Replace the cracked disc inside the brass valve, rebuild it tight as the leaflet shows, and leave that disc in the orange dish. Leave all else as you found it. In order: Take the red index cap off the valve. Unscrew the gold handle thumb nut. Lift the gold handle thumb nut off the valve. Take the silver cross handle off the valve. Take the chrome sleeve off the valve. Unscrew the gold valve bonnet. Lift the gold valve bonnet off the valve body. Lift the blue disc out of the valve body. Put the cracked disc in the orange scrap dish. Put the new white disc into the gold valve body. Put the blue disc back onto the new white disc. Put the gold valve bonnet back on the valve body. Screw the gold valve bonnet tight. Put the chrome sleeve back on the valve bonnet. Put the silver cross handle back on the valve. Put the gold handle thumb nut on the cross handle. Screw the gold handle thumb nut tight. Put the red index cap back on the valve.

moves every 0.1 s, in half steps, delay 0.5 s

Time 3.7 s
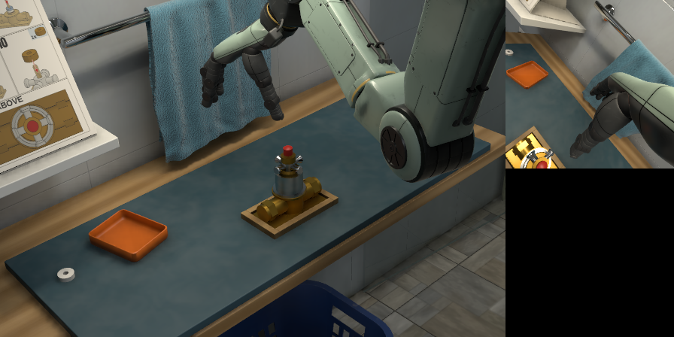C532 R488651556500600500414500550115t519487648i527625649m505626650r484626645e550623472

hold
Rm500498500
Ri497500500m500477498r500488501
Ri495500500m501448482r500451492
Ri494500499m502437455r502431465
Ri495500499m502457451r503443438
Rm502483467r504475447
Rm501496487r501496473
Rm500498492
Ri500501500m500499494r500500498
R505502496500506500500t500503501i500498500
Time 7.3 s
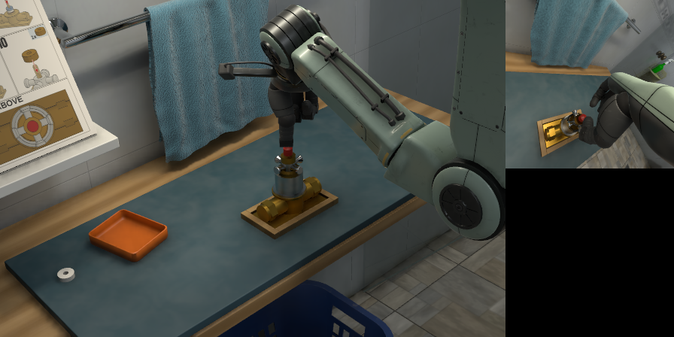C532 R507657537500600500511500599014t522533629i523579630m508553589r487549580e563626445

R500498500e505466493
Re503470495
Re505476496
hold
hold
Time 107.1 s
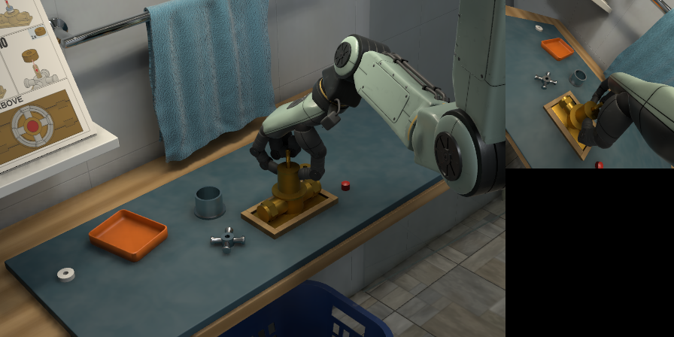C532 R507677538500600501410500543019t522529629i524582631m508554576r486551567e561612445

R498500494498422497500
R498500494498424497500
R498500494497424500500
R499500493499424498500
R501500494499430498500t502510496i501490496
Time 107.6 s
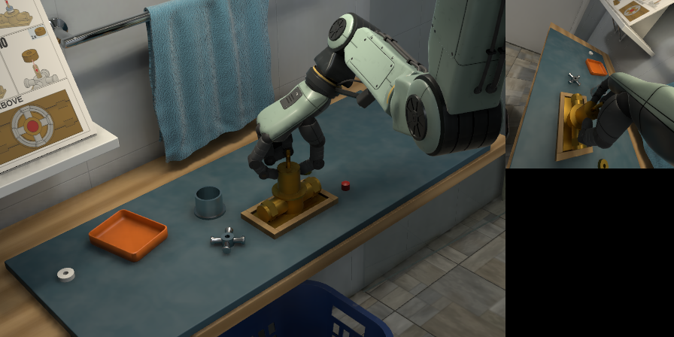C532 R506677538499600501404500473019t522529629i524582630m508554576r486551567e556610465

R501500494499454498500t501503499i500497499
R500500497499480498500t500499500i501500500
R502500496500498500500i501500500
R502500499500512500500t499499500i501500500
R500500500500530500500t500499500i500501500
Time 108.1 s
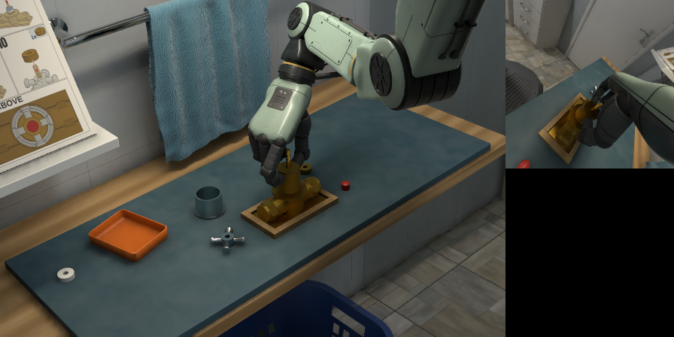C532 R506677537500600501446500416019t522530629i524582630m508554576r486551567e548604485

R500502500502546499500t500497500i499503500
R503502500502560499500t500493500i498507499m500499504r500498504
R503500500501572502500t500493501m500498508r500497507
R502500503501576502500t500498500i499503500m500498509r500498509
R502500503501576502500m500500508r500499507
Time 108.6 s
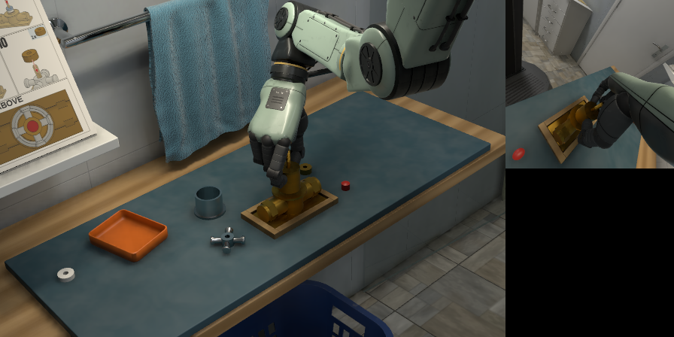C532 R506677537500600500454500411022t522527629i524584631m508554576r486551567e545602489

R501500502501576502500t500502499m500501505r500500505
R501498502501576502500m500501503r500500503
R501498502503576500500
R504500502503576500500m500500501
R503498500503574500500
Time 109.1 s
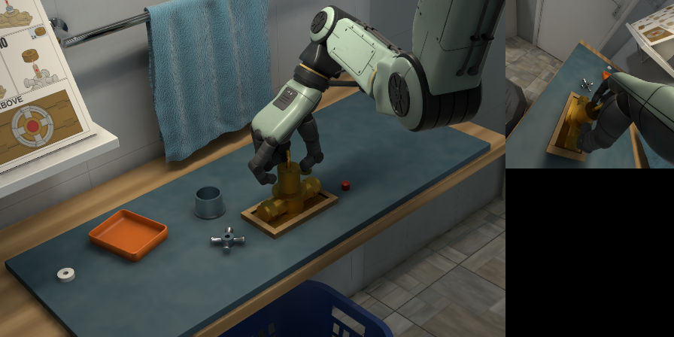C532 R506678537501600499411500454031t522521629i522590630m508551585r487548575e553608476

R503498500503570500500
R503498500503564500500
R500498500501558502500
R500498500502554503500
R503498500503550500500
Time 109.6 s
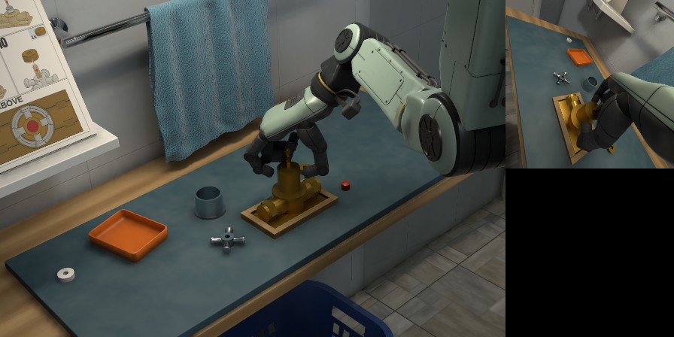C532 R507678537501600499403501523030t522522629i522590631m508552589r487548579e559612455

R502498499503546500500
R500498500503544500500
R500500500502544499500
R500498500502544499500
R500498500501544502500
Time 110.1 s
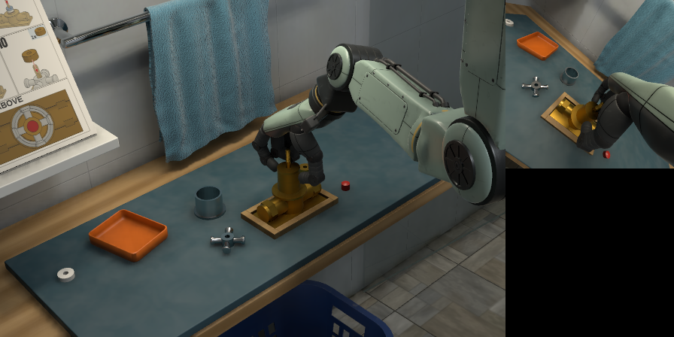C532 R507678537500600499430501572030t522522629i522590631m508552589r487548579e563612441

R502498499501544502500
R500500497500546500500
R499500498500548500500
R499500498499550498500
R499500498499554498500
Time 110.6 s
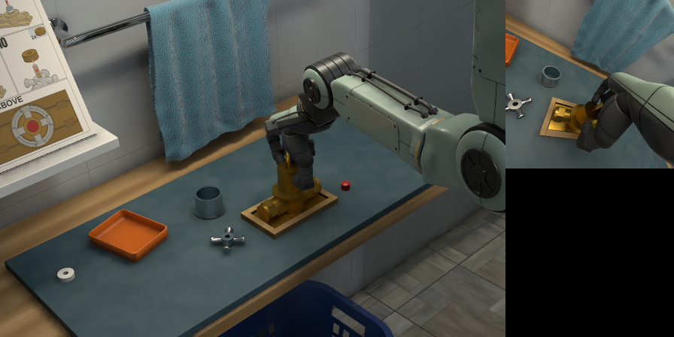C532 R508678537500600500467500594030t522522629i522590631m508552589r487548579e567611437

R499500498500560500500
R500502497499566498500
R499500498499572498500
R498500497499574498500
R498502497497574500500t500501500i500499500
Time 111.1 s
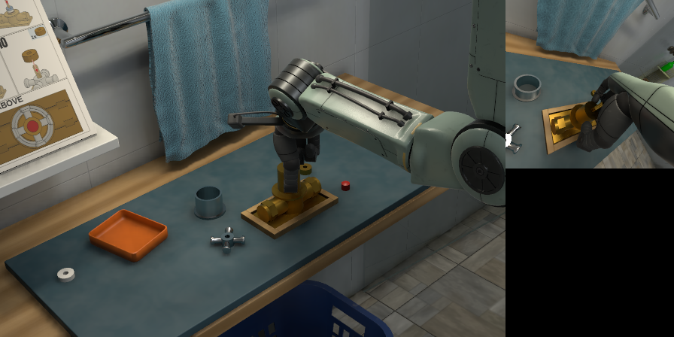C532 R508677536500600500513500599030t522522629i522590631m508552589r487548579e566612441

R499502498497574500500t500504500i500495500
R497500500497574500500t501505500
R496498498497558500500i501495500
R499500498497536500500t501504500i501495500
R502500499497518500500t500503500i501495500
